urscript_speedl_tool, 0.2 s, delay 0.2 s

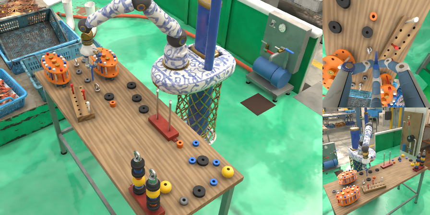R -383 1106 1574, 0 100 -1, -94 -1 -33, 9, tips 0 -14 144, 11 6 143, -10 6 144. Base. Camera 1326, 1 67 74, 100 -1 0

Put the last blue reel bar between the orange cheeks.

speedl(in_tool([-0.195, -0.099, -0.066, 0.00, 0.00, 0.00]), a=5)
rq_move(234)
set_thumb([0.000, 0.000, 0.000])
set_index([0.000, 0.000, 0.000])
set_middle([0.000, 0.000, 0.000])
set_base([0.000, 0.000, 0.00])
